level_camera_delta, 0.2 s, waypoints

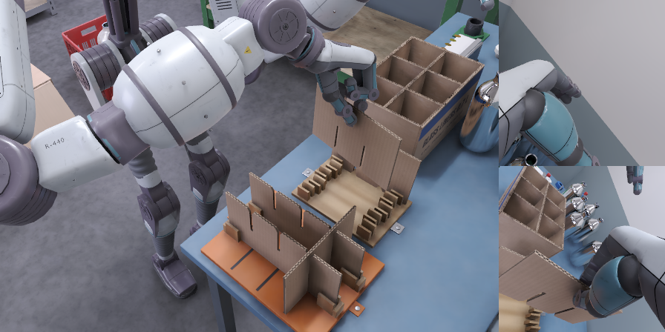R 164 584 658, 25 94 -24, 88 -11 46, 0, tips 21 48 153, 25 68 155, 9 56 78. L 463 444 826, 44 40 -80, -89 9 -45, 119, tips 21 14 152, 30 -130 154, 6 -130 154. Camera 1603, -3 74 68, 100 5 0

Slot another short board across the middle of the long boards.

R486500485500520500500t502514495i503486494m500500500 L500499500t500500500
